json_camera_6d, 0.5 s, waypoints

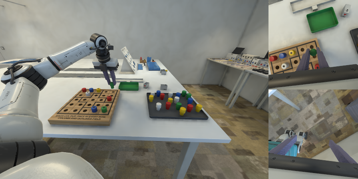R 422 157 -83, 0 88 47, 71 33 -62, 128. L -145 -44 646, 7 68 73, 98 8 -17, 26. Base. Head 45 28. Camera 375, 0 -89 -46
{"right": {"position": [0.422, 0.157, -0.083], "rotation": [0.703, -0.331, 0.630, 0.712, 0.328, -0.622], "gripper": 0.128}, "left": {"position": [-0.145, -0.044, 0.646], "rotation": [0.175, -0.729, 0.662, 0.982, 0.079, -0.172], "gripper": 0.026}, "base": [0.000, 0.000, 0.000], "head": [0.779, 0.483]}

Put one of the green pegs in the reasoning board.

{"right": {"position": [0.422, 0.158, -0.084], "rotation": [0.703, -0.331, 0.630, 0.712, 0.327, -0.622], "gripper": 0.128}, "left": {"position": [-0.200, -0.045, 0.678], "rotation": [0.114, -0.735, 0.668, 0.993, 0.058, -0.106], "gripper": 0.017}, "base": [0.000, 0.000, 0.000], "head": [0.779, 0.483]}
